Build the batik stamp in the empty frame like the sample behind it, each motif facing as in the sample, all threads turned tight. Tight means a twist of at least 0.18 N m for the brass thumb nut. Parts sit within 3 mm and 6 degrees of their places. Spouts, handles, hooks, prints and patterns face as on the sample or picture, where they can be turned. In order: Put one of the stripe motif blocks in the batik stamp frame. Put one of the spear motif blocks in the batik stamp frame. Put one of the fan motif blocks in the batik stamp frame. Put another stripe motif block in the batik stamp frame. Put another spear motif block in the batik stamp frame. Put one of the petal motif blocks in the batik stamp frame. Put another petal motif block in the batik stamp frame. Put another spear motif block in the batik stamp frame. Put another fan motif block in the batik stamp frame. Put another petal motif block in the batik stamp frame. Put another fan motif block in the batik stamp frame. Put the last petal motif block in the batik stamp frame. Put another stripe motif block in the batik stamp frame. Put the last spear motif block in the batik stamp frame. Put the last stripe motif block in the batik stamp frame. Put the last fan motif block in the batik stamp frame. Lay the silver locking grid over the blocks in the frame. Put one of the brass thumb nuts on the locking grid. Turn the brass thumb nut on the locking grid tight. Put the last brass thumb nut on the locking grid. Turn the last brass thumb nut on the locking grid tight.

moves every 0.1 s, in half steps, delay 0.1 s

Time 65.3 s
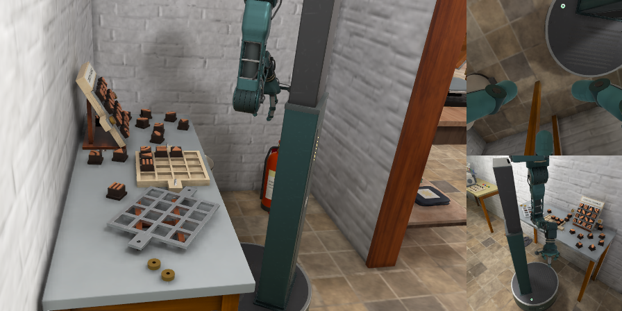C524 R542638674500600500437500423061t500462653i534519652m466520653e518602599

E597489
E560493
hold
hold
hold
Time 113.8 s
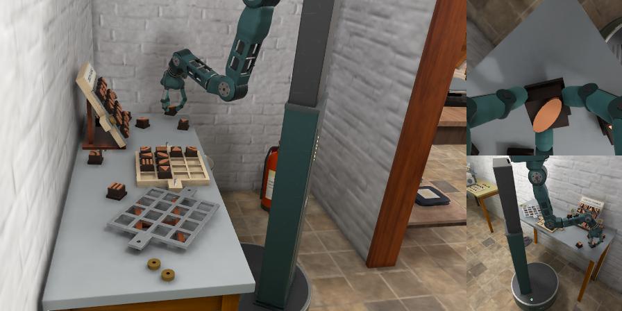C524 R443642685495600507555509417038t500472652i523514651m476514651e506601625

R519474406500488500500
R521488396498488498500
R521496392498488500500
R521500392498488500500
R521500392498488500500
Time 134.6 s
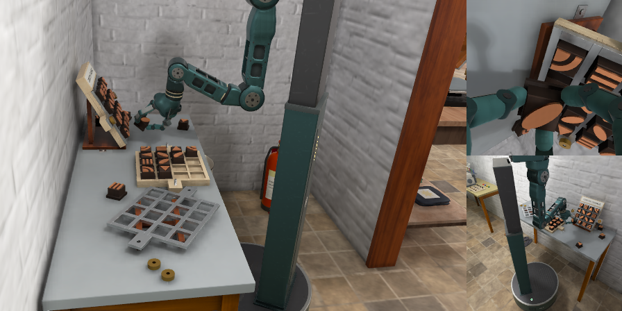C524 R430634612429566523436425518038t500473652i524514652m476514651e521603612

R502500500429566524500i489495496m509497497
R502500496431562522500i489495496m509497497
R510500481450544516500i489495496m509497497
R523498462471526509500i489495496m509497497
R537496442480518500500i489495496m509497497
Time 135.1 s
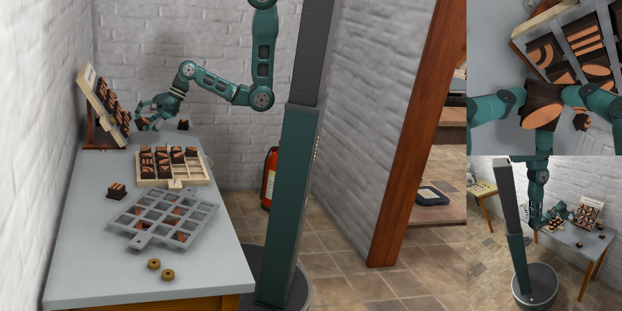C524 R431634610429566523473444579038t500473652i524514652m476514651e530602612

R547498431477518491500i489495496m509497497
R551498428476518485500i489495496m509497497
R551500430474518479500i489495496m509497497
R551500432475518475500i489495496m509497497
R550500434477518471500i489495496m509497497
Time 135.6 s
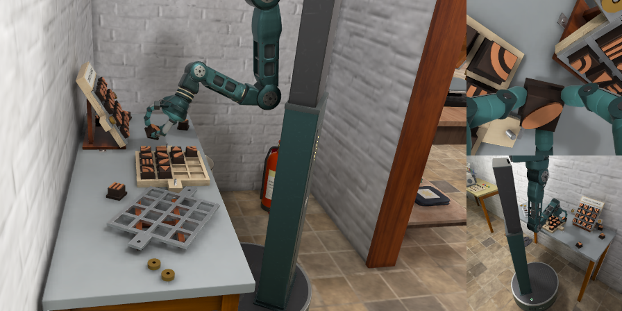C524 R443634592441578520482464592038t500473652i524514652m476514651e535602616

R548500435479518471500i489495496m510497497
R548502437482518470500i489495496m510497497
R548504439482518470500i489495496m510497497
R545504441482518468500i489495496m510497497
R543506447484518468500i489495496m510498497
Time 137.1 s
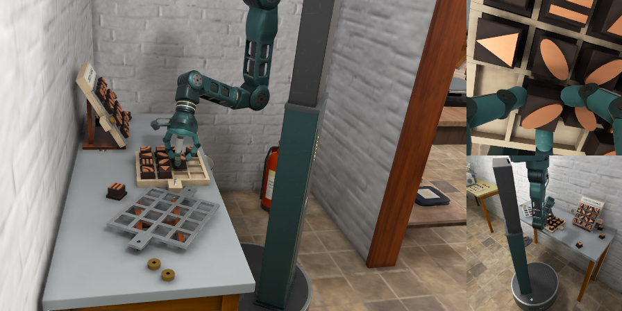C524 R467645563493600505502495600038t500473652i524514651m476514651e524603614

Ri489496496m510498497
Ri489496496m510498497
R500502500i489496496m510498497
R500504500498502500500i489496496m510498497
R500510500i489496496m510498497
R500514500i489496496m510498497
R500516500i489496496m510498497
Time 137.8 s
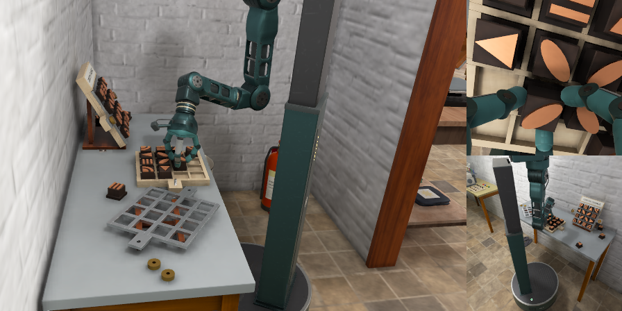C524 R467646563493600504503496600038t500473652i524514651m476514651e525603615

R500514500i489496496m510498497
Ri489496496m510498497
Rt500505498i489496496m510498497
R500502500i489496496m510498497
Ri489496496m510498497
Rt500504499i492497497m507498498
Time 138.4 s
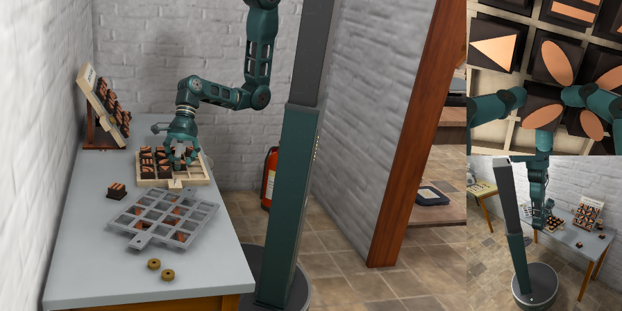C524 R467649563493600504503496600038t500473651i524514651m476514651e525603615

Rt500501499i497499499m503499499
R502500498t500499500i501500500m499500500
R502498498t500499500m499501500
R502494498t500498500i501501500m498501500
R500486500t500497500i502501500m498501500
R500478500t500494500i505503500m495503500
R495470493500502500500t500492501i507504501m493504501
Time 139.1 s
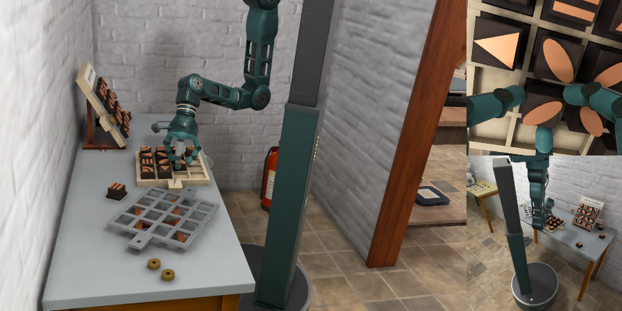C524 R468647563493600504503496600044t500470651i527515652m474515652e525603615

R486466484500504500500t500493501
R470472466500510500500m496502501
R454484450500516500500t500498500m498501500
R438494432500522500500
R429498421500524500500
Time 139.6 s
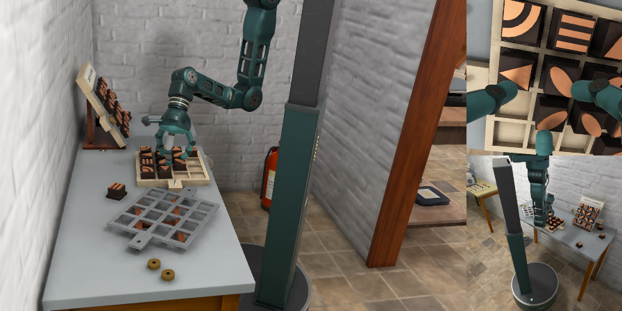C524 R461641555493600505512496599059t500462652i533519653m467519652e518603610

R424498416500526500500
R424500416500526500500
R425500418500526502500
R429500421500526502500
R434498428500524502500
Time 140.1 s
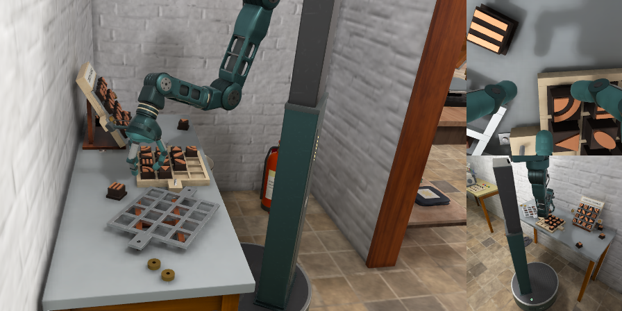C524 R441641534495600507534495594060t500462652i533519653m467519652e499598592

R443500437498520502500
R455508452498516502500
R468516466498512502500
R482518480
R491514491500502502500
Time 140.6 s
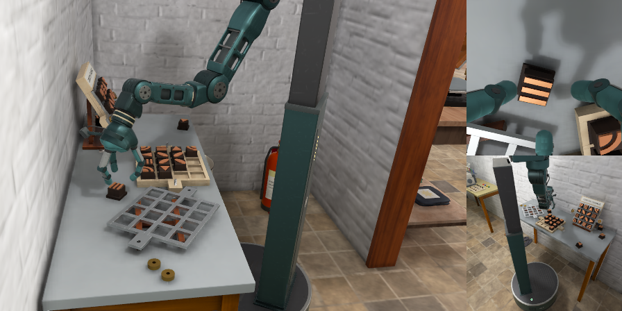C524 R429643520496600507548496588060t500461652i533519653m467519652e487589579

R498508498
R500504500
hold
hold
R498510502500502500500t500502500i497498500m502499500
R498522502t500508500i492496500m507496500
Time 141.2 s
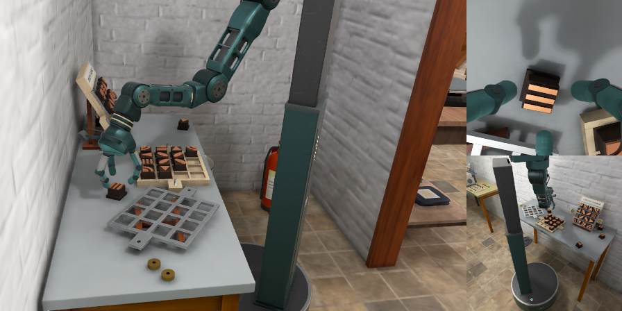C524 R429644520495600507548496587060t500461652i533519653m467519652e487588578

R498530500t500511500i490494500m510494500
R498530500t500502500i497498499m503499500
R500524500t500505498i492495497m508496497
R500516500t500503500i498499500m503498500
Rt500504499i496498499m504498499
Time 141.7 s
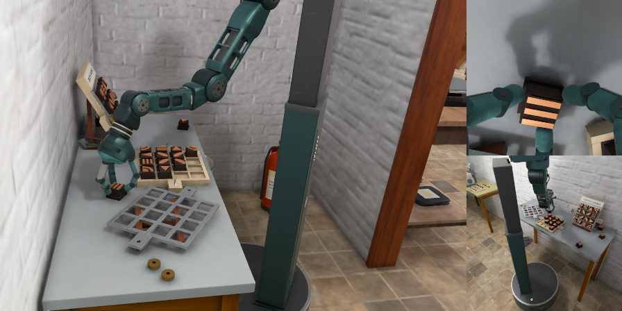C524 R428651520495600508549496587043t500469652i525514652m474515652e486587577

Rt500506498i491495497m509495497
Rt500510496i484491493m514492494
R500504500m514492494
hold
R500500500i487493494m512493495
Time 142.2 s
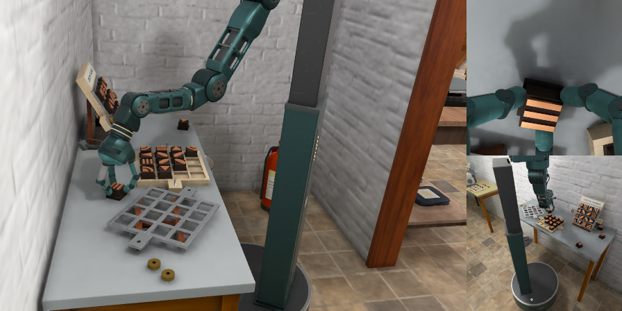C524 R428651520495600507549496587037t500472651i523513651m477513651e486587577

R500494500t500508498i488493495m511494496
R500484500t500507498m511494496
R502466502i489494496m510495496
R505452507t500507498m510495496
R516446520500496498500i489494496m510495497
R528450536500492498500m510495497
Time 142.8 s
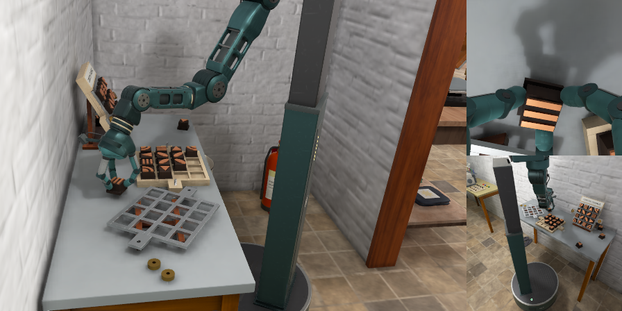C524 R429645520495600507549496587038t500472652i523514652m477514651e487588578

R546460556500486500500t500506498m510496497
R558474571500484500500
R567486581500482498500
R569494583500480498500i489494496m510496496
R571500583502478498500i489494496m510496496
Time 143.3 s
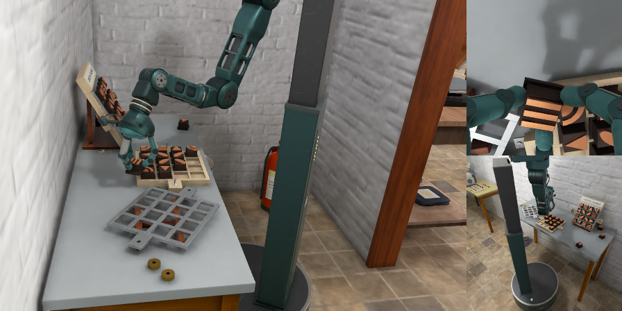C524 R441636534495600506539497592038t500472652i523514652m477514652e497597590

R568502585502480500500i489494496m510496496
R568502585502480500500i489494496m508497498
R568500585500480498500i489494496m508497498
R569500583500480498500m508497498
R569500581502480498500m508497497
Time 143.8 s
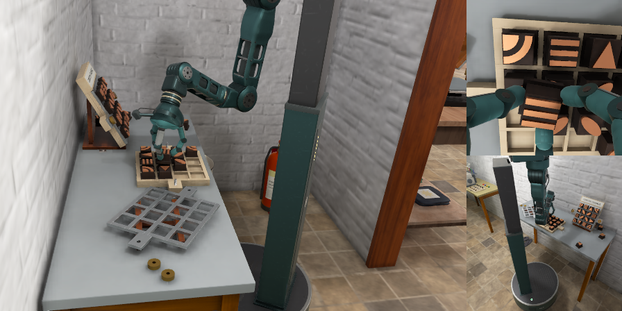C524 R458636556493600505521496598037t500471652i523514652m478513652e515603607

R563502576502482500500m508497497
R558504569502484500500m508497497
R547512558500486498500m508498497
R537522545500490498500m508498497
R521532527502494500500m508498497
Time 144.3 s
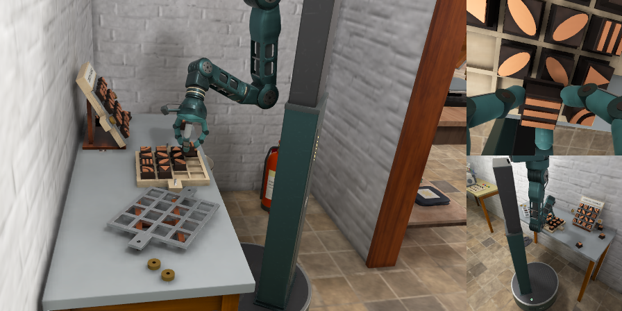C524 R474637575493600504506496600037t500471652i523513652m478513652e534602619

R509538511m508498497
R502532504m508498497
R500520500500500498500m508498497
R500508500i490493496m508498497
Ri490493496m508498497
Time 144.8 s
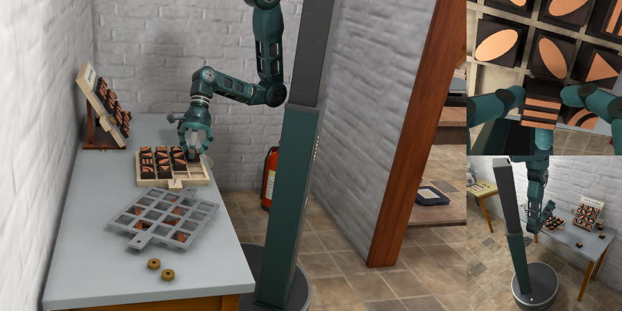C524 R477645578493600505503495600037t500471652i523513652m478513652e540600621

Ri490493496m508498497
R500500500i490493496m508498497
Ri490493496m508498497
R502502500498506500500i490493495m508498497
R504502502496510498500i490493495m508498497
R502508502498508498500i490493495m508498497
R500512500i490493496m508498498
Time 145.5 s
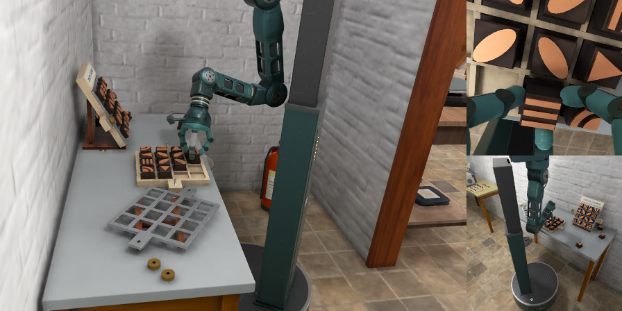C524 R477645578494600504506497600037t500471652i523513652m478513651e541600621

R500516500i490493496m507498498
R500514500i490493496m507498498
R500508500i490492496m508498497
Ri490492496m508498497
Ri490492495m507498497
